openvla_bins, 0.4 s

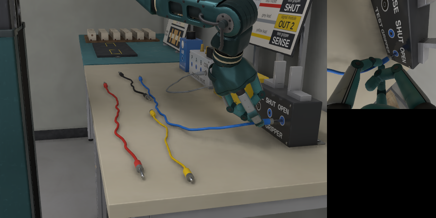R 205 19 857, 53 77 34, 71 -18 -68, 11, tips 0 -7 147, -19 -11 99, -12 7 151. Base. Camera 1145, 1 -96 -29

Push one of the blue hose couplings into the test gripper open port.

136 127 130 130 132 114 0 128 128 128 128 128 128 128 128 128 128 128 128
